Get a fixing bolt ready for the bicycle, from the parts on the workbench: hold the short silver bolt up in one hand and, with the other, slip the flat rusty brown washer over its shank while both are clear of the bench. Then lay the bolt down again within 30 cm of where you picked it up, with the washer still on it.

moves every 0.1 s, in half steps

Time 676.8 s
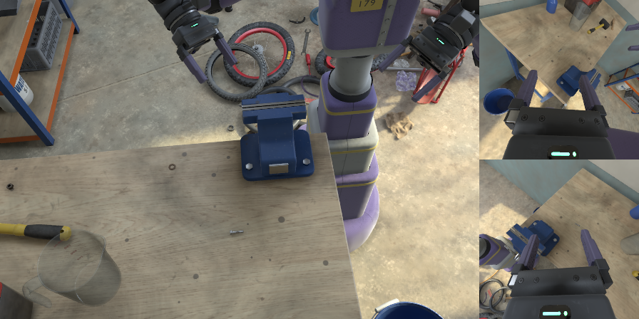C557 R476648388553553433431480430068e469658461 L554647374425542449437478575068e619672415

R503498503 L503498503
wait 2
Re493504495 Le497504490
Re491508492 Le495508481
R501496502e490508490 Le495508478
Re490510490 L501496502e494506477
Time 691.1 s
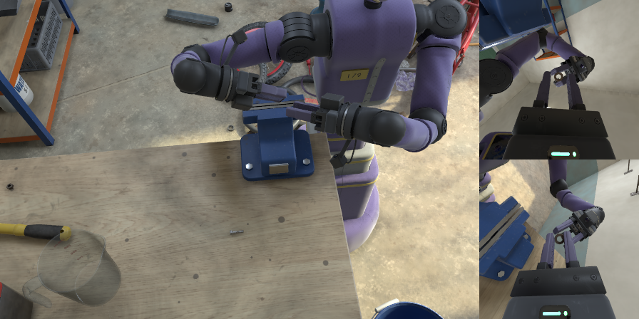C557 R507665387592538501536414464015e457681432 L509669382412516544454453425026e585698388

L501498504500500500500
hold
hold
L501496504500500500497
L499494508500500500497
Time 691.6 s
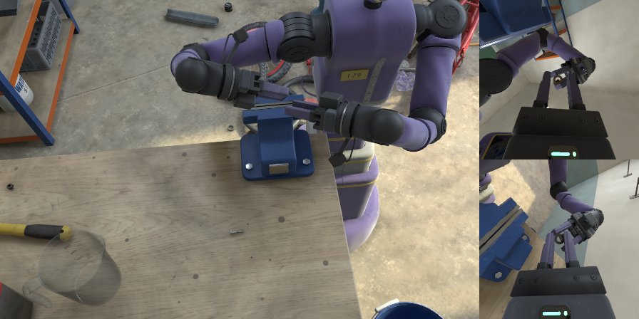C557 R507665387592538501536414464015e457680431 L509669383412516544453453425026e584698388

L496494511e502492496
L496494511e503490495
L498494510e497492497
L496494508e494494499
L496496508
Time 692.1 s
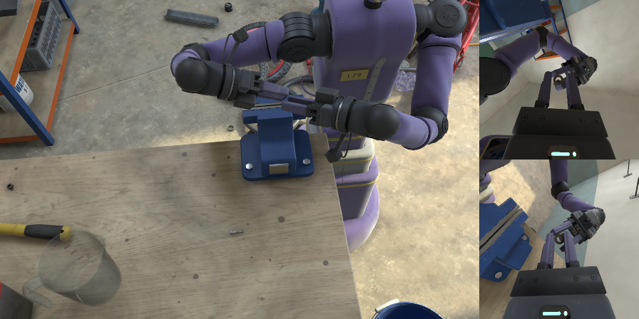C557 R507665387592538501536414464015e457680431 L507668384412516544453453425023e585696387

L499496508
hold
hold
L503498503500500500497
L503498503500500500496
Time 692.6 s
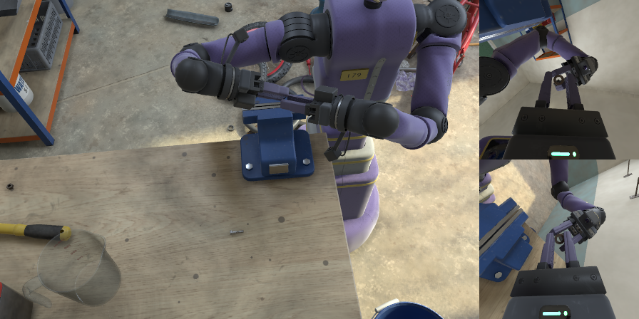C557 R507665387592538501536414464015e457680431 L507667385412516544453454425019e584696387

hold
L503500503498500501497
hold
L503498503500500500497
hold
hold
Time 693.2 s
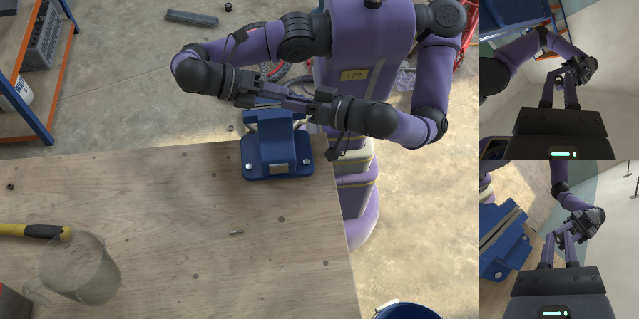C557 R507665387592538501536414464015e457680431 L507667385412516544454453425015e584696387

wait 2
R503500503498500501513
hold
R503498503500500500500
hold
R501498504
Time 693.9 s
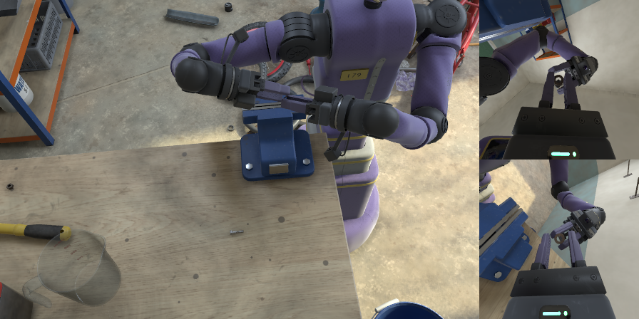C557 R507665387592538501536414465028e457680431 L507667385412516544454453425015e584696387

R499496508
R494490512
R490486519
R487488519501502504500
R488490510504508512500
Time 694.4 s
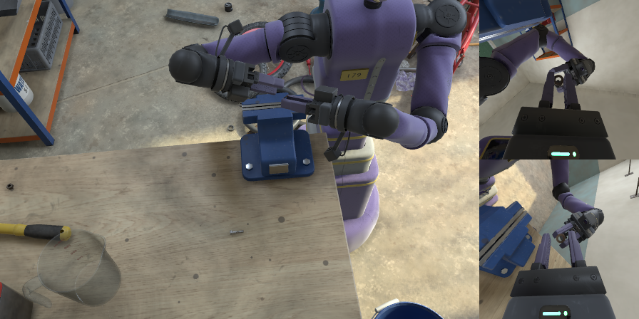C557 R504663390591541500538415463028e457681432 L506667385412516544454453425015e584696387

R486492501507516518500
R484494493509520524500
R482498484509522526500
R481502477509522526500
R480506472509522526500
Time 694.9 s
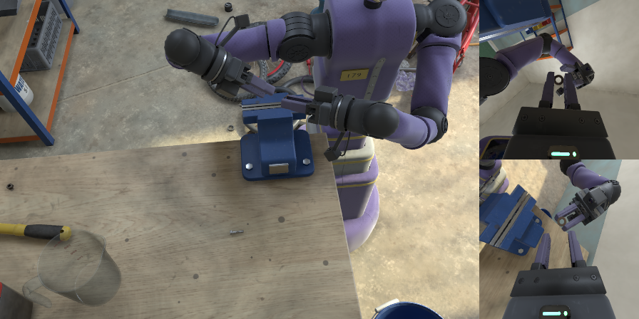C557 R498662385578561487547429448028e457674431 L507667385412516544454453425015e584696387

R479508468510522528500
R479510465510522528500
R481514464509524526500
R483516463507524528500
R481518461508522529500
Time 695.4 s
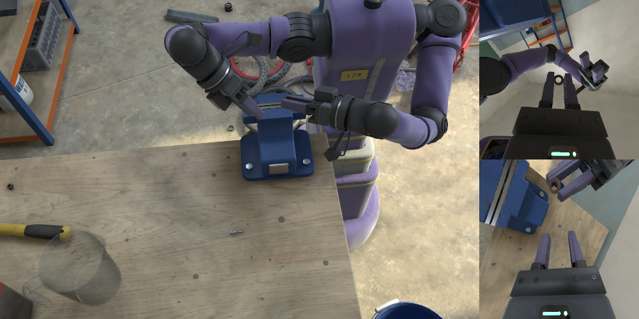C557 R492666375556580479550448431028e458662429 L506667385412516544454453425015e584696387

R480522460510522528500
R480524460509524526500
R480526460507524528500
R480528457507524528500
R482532455510522528500
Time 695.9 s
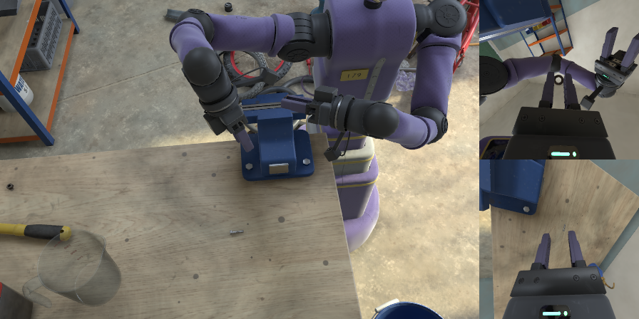C557 R486674362528594479545468417028e462652425 L506667385412516544454453425015e584696387

R482534455510522528500
R482538458507524528500e526478459
R482542458507524528500e527484454
R482546455507522528500
R482550455507522528500
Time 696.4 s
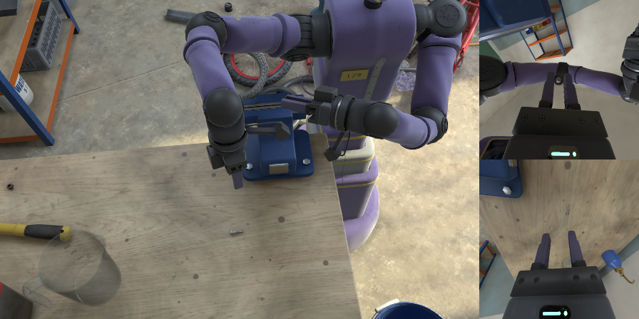C557 R480685349499599485531486406028e470645414 L506667385412516544454453425015e584696387

R483556457509522526500
R484562459509522526500
R484572461509522526500
R485582466506520523500
R488578476504512517500
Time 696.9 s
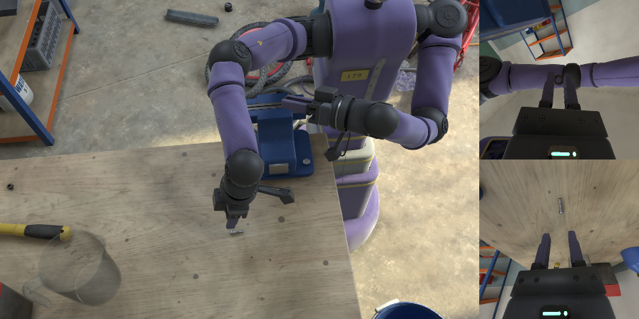C557 R475705338474597497513500401028e482648397 L507667385412516544454453425015e584696387

R493562488
R497540497
R501518504
R502504506
hold
hold
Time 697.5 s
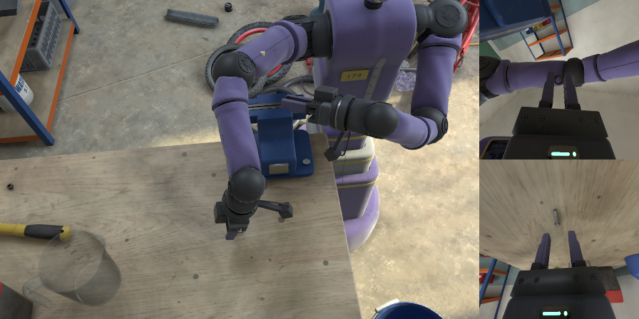C557 R474712336472596497513501401028e483652393 L507667385412516544454453425015e584696387

R499508506498498501497
R497518505497494500500
R497522505499494498500
R501522504
R502516506
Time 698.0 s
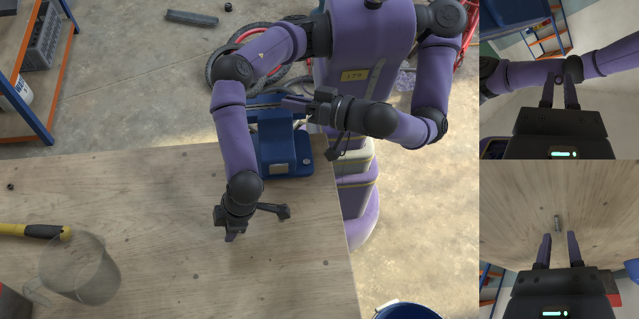C557 R473718337473596495516500401025e482654393 L506667385412516544454453425015e584696387

R503510503
R503504503
hold
R502498506500500500497
hold
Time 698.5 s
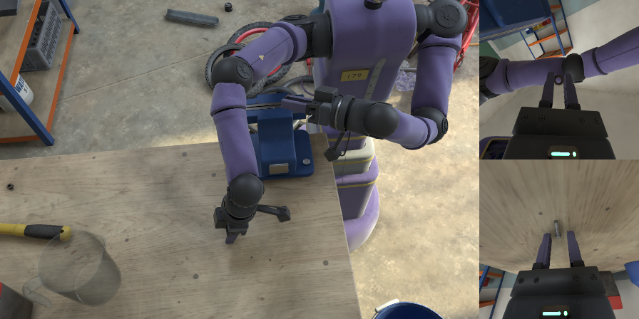C557 R473719337473596495516500401023e482655393 L507667385412516544454453425015e584696387

R501498504498500501497
hold
R503498503500500500497
hold
R503498503500500500497
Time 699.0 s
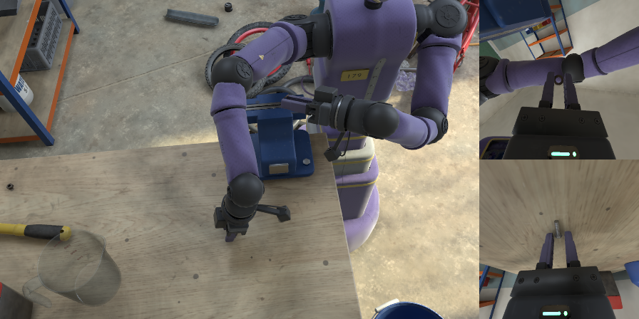C557 R473719337473596495516500401017e482655393 L506667385412516544454453425015e584696387

hold
R502498506500500500497
hold
R501498504498500501497
hold
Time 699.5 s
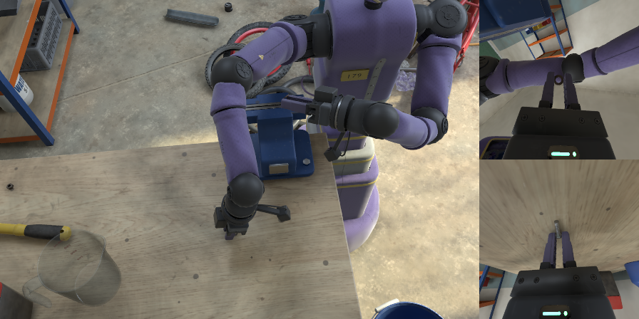C557 R473719337473596495516499401009e482654393 L507667385412516544454453425015e584696387

R503496503500500500500 L503500503
R502482506 L506502498495498497500
R505464509503502497500 L511502494487496493500
R508454516506506492500 L518502490480492491500
R512452524507510487500 L521504485474490487500
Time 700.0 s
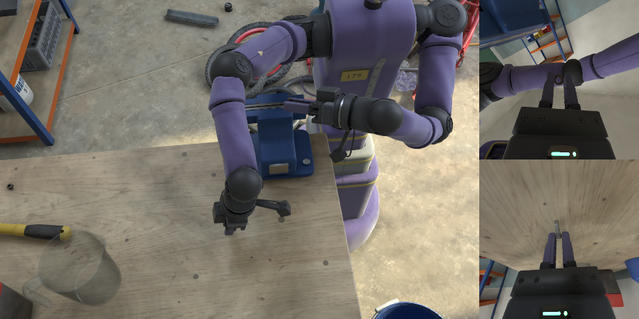C557 R474713338475597498514501401009e481652394 L508668383411524539454449428015e587694386

R514456530510512484500 L523506484472488484500
R517462533512514483500 L523506484471488483500
R522466536512514483500 L525504483471488483500
R526468538512514483500 L522502482471488483500
R529470539512514480500 L520502484472490484500
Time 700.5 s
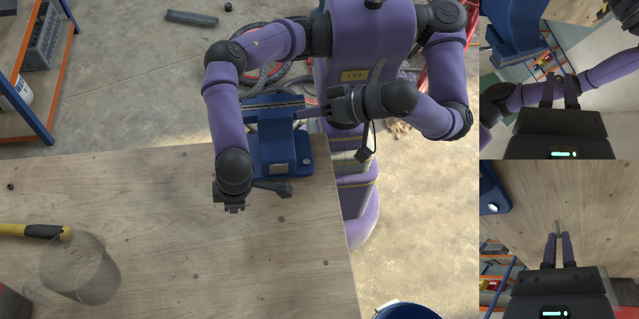C557 R479702346492599509503510400009e479648398 L514670377414546519452437439015e593686383

R530472540512514480500 L520502486472490484500
R533474543512514480500 L518502488469488484500
R537472545515516480500 L517500486469488484500
R539472545515516480500 L514500489471488483500
R542472546514516479500 L512500490471488483500
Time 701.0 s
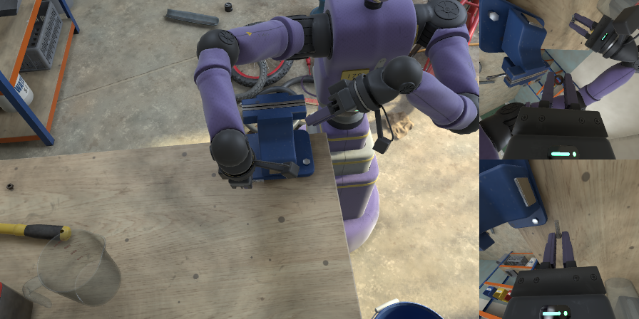C557 R487695357513597520492521403009e475646404 L518670373421562495448429452015e597678382

R548468549514516479500 L508502491472488484500
R550464552514516479500 L505502493472490484500
R553462555514516479500 L499504498472490484500
R553460555514514479500 L491506502473490486500
R545462546512512483500 L487508506482492491500
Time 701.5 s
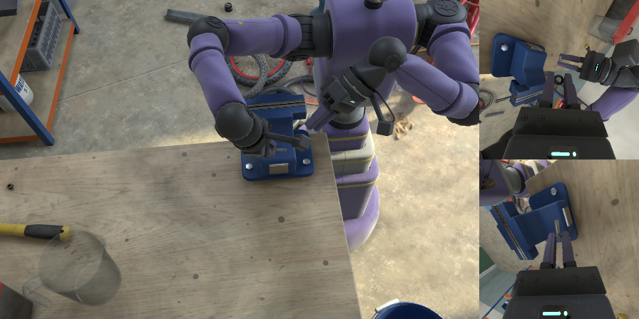C557 R501685370535589528484535408009e470645412 L518672371433568469441426466015e596671382

R532470533507508489500 L486508509492496496500
R518484519503504495500
L501500504
R503498503502500499500 L503500503500500500500
R503498503
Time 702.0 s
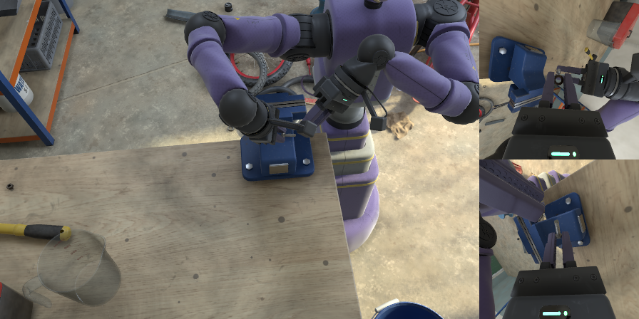C557 R505682374541587529482539410009e469645414 L516673371435568466440426468015e594671382

L501500502
L497504497
L495508491
L494512489
L492512494
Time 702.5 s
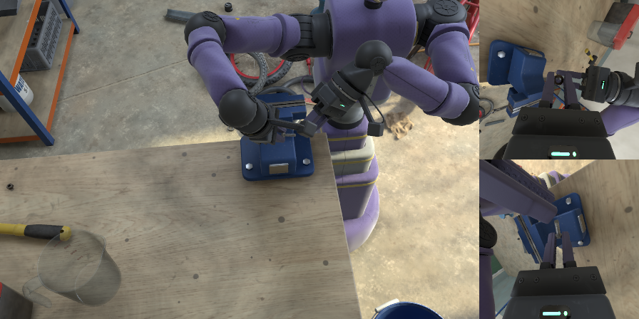C557 R505682374541586530482539410009e469645414 L515675369435568466440426468015e593672382

L493508498
L493506501
hold
L500500503
hold
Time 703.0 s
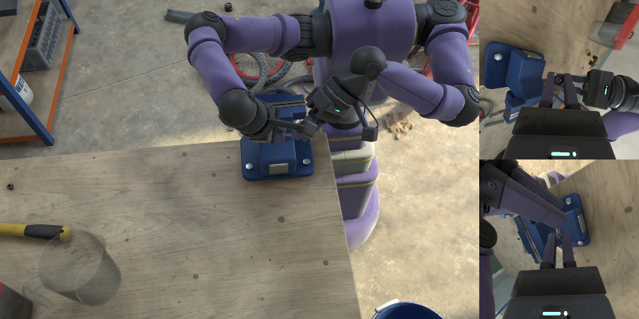C557 R505682374541586530482539410009e469645414 L512677369435568466440426468015e592673382

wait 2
L502500506
L499502506
L497502505
L495502507
L494504508
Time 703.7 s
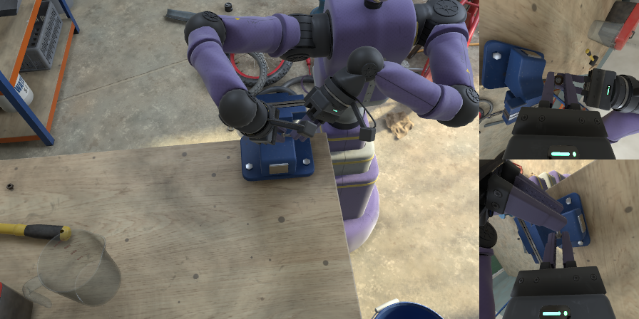C557 R505682374541586530482539410009e469645414 L511678369435568466440426468015e591673382

L494504508
L494504508
L494504508
L495502507
L498500504
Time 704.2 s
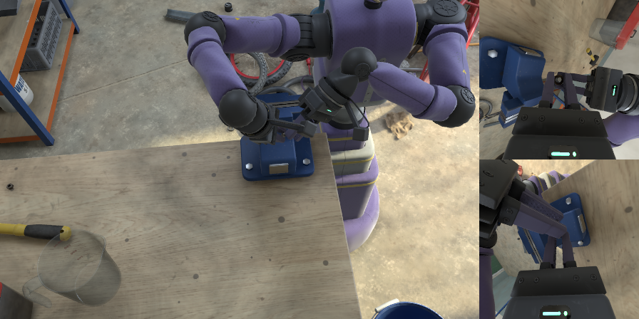C557 R505682374541586530482539410009e469645414 L509679371435568466440426468015e589673382

hold
hold
L503498503500500500515
hold
hold
L503500503
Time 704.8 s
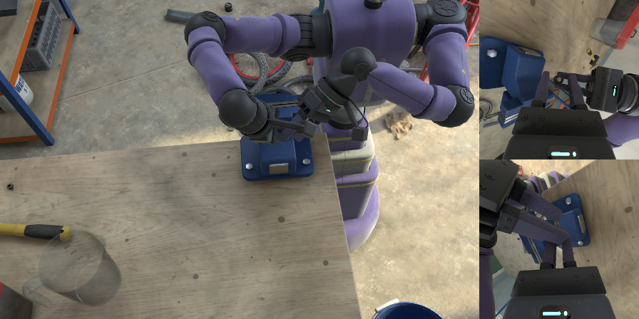C557 R505682374541586530482539410009e469645414 L509679371435568466440427468030e589673382

hold
L508496501
L514492499
L521488494
R501502502 L526484491
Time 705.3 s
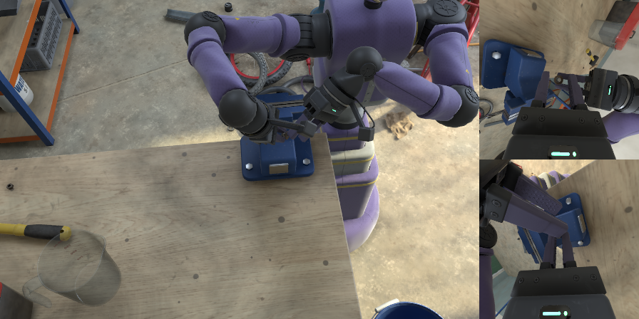C557 R505682374541586530482539410009e469645414 L512677369435568466440427468030e591673382

R491512489498498501500 L528482490
R479526474497498505500 L528484490
R466538458490494513500 L530486489
R456544448484488521500 L530486489
R453544445481484524500 L525486490
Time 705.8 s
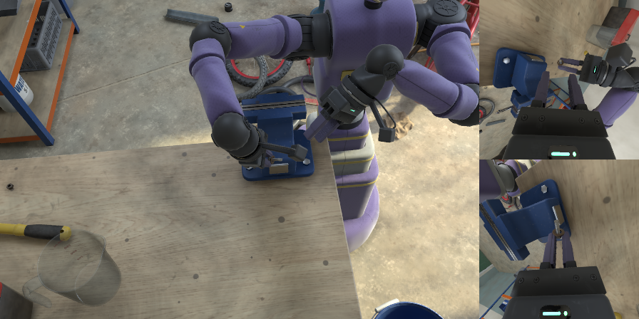C557 R496691363529592525485530406009e472646409 L519673365435568466440426468030e597672381

R454542447480484526500 L521490494
R457542450480486526500 L517494496499500498500
R458540452480486526500 L515494496
R459542453480484526500 L513494497
R462546453479484525500 L515496496
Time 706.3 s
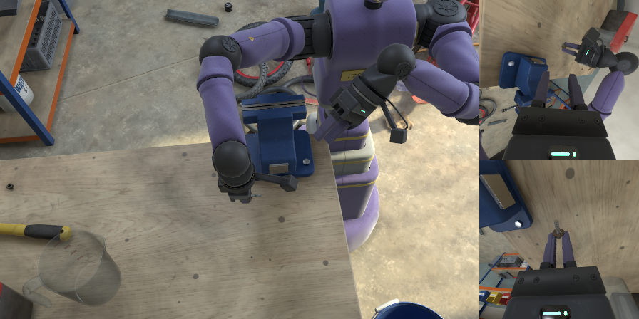C557 R483703349504599511494511401009e477648401 L523672363435568466440427468030e600671382

R465552454479484525500 L516496495
R467558460481486524500 L516496495498500501500
R479552474487492516500 L515496496
R490542488 L513496497
R497528497 L510496500
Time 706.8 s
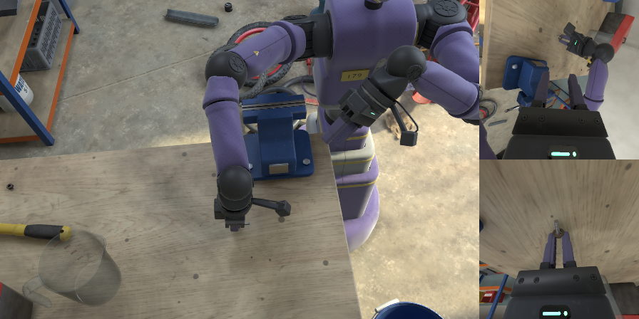C557 R477717340490599500502500400009e479654396 L527671361435568465440426469030e603672382

R501516502 L507496499
R500506503
R497504503
R498500504498500501500
R501498504
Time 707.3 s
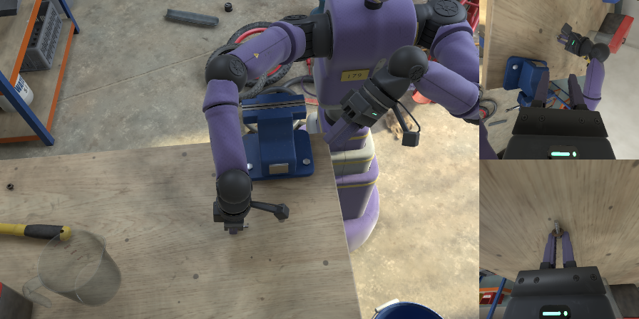C557 R476719340490599499502499400009e479655395 L527671361435568465440426469030e603672382

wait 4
R502498506
hold
hold
hold
R502498506500500500521
hold
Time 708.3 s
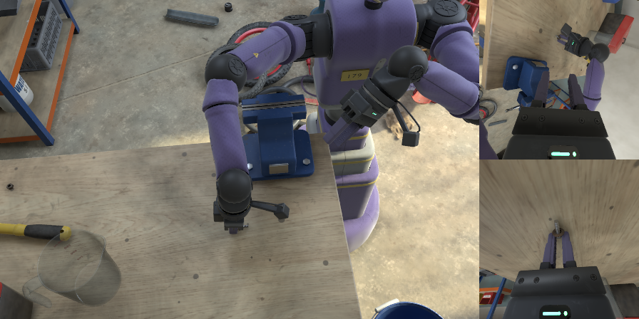C557 R476719340490599499502499400009e479655395 L527671361435568465440426469030e603672382

hold
hold
hold
hold
R503490503
